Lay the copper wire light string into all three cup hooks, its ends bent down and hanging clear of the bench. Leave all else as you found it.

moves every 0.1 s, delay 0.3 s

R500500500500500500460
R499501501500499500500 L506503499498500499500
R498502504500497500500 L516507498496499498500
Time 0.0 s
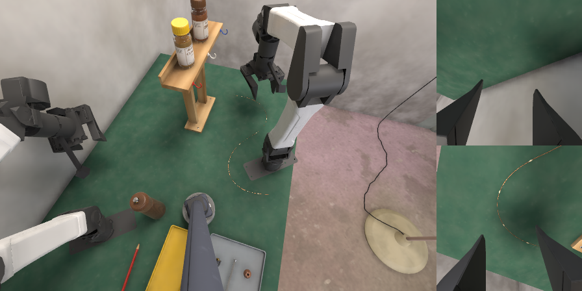C562 R542631377499600499407499462075 L400627324494588548407512465075

R497503507501494500500 L531513497492498497500
R495505512501490501500 L545520495488497497500
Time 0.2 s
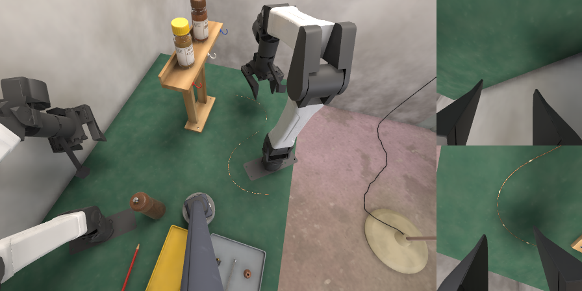C562 R542631377499600499408499462058 L400628324494588548407512465075

R494506515502488501500 L555526492486496497500
R493506517502487501500 L560527491485496497500
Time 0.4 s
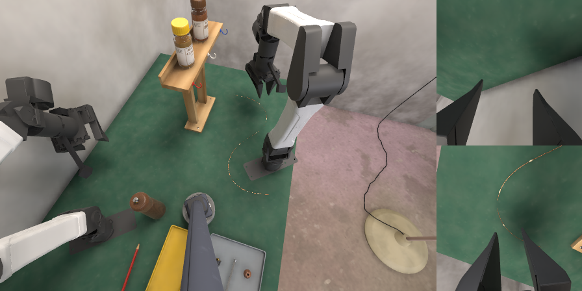C562 R542631377499600499408499460035 L405629324495589545408513464075

R492506517502487501500 L563526489486496498500
R492506517502487501500 L563525487487496499500
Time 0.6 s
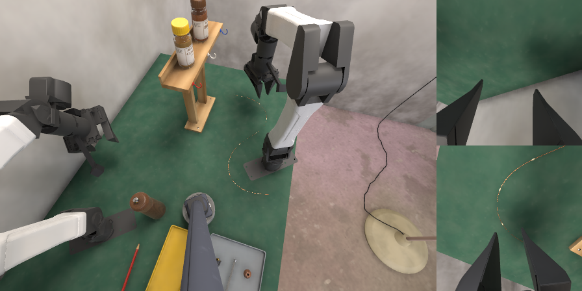C562 R541632379499600499411499454035 L414633323496592539409513461075

R492507517502487502500 L564521486489497500500
R492508517502487502500 L563517486491498501500
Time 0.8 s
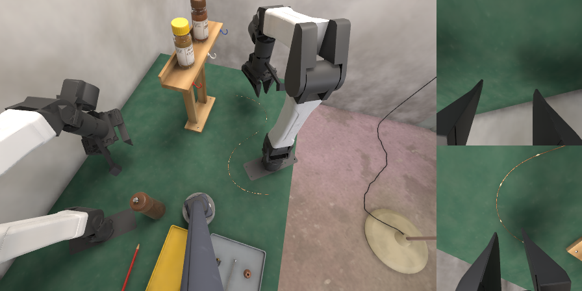C562 R541633381499600499414499449035 L422636323498594533410512459075

R492508517502487502500 L564514484492499501500
R492509517502487501500 L564512482492500502500
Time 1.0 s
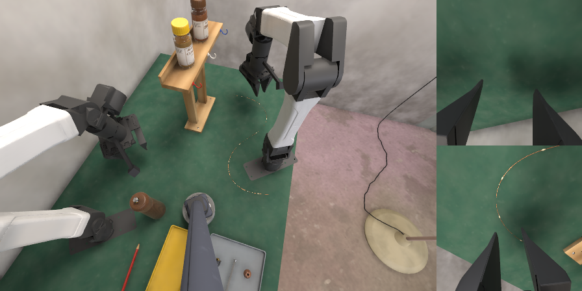C562 R539634384498600500419499441035 L436641320498597524411509455075

R491509516502487501500 L564510481493501502500
R491509516502487501500 L564508482494501502500
